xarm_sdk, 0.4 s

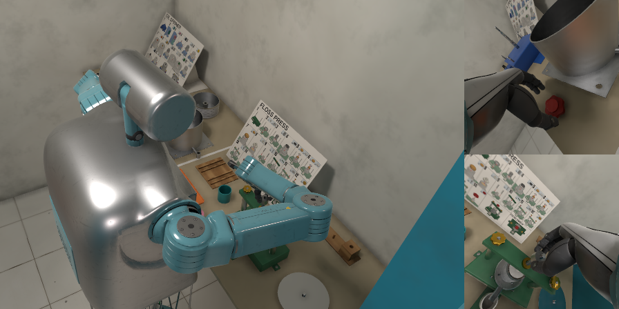R 459 -6 243, -1 2 -100, 100 0 -1, 21, tips 15 28 124, 24 62 125, 6 65 125. L 314 596 50, 0 2 -100, -38 -92 -2, 68, tips 15 -5 124, 24 -88 126, 6 -88 125. Base. Camera -200 -653 1264, 45 58 -68, 84 -53 10
right.set_servo_cartesian([458.6, -6.4, 243.0, -179.5, -1.3, 90.2])
right.set_gripper_position(182)
right.move_thumb(14.7, 27.9, 124.0)
right.move_index(23.9, 61.6, 125.4)
right.move_middle(6.0, 65.1, 125.1)
left.set_servo_cartesian([314.1, 596.3, 49.8, -179.0, 0.1, -22.5])
left.set_gripper_position(601)
left.move_thumb(15.5, -5.4, 124.4)
left.move_index(24.0, -88.2, 125.6)
left.move_middle(6.4, -88.4, 125.1)
base.move(0.0, 0.0, 0.0)

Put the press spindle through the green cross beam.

right.set_servo_cartesian([458.2, -5.8, 233.3, -179.5, -1.4, 90.3])
right.set_gripper_position(53)
right.move_thumb(16.4, 47.6, 117.9)
right.move_index(22.2, 52.6, 122.7)
right.move_middle(6.3, 55.2, 120.9)
left.set_servo_cartesian([314.0, 596.2, 49.9, -179.0, 0.1, -22.5])
left.move_thumb(15.5, -5.2, 124.4)
left.move_index(23.9, -88.4, 125.6)
left.move_middle(6.3, -88.6, 125.1)
base.move(-0.2, 0.1, 0.0)
